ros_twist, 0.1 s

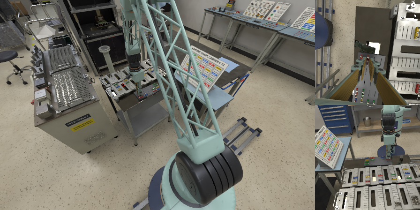R 759 -122 56, 0 0 -100, 100 0 0, 13. Camera 44 167 795, 53 -36 -77, -56 -83 0

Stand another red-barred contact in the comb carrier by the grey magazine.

twist: {linear: {x: 0.000, y: -0.003, z: -0.014}, angular: {x: 0.00, y: 0.00, z: 0.00}}
gripper: {position: 0.013}
